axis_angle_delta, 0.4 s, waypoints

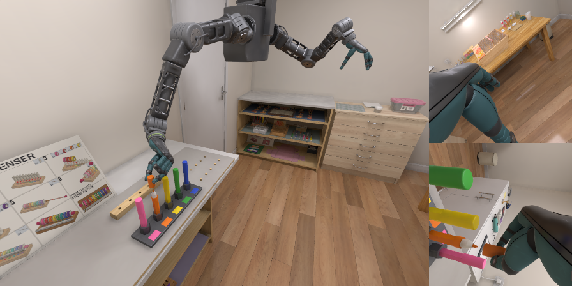R 113 -883 195, 14 -84 -53, 99 16 1, 7, tips 15 31 124, 16 60 125, 7 45 63, -10 43 56. L 543 168 477, 0 0 -100, -100 0 0, 96, tips 15 12 123, 21 -106 124, 4 -106 125, -13 -107 122. Base. Camera 587 -1180 570, -53 73 -43, 81 59 -1

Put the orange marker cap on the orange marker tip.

right position: 0.1 0.0 -1.2; rotation: 0.91 0.41 0.00 2.1; gripper: 0.0; thumb: 0.4 3.0 -1.2; index: 0.6 -2.9 -1.4; middle: 0.0 0.0 0.0; ring: 0.0 0.0 0.0
left position: 0.0 0.0 0.0
base: 0.0 0.0 0.0
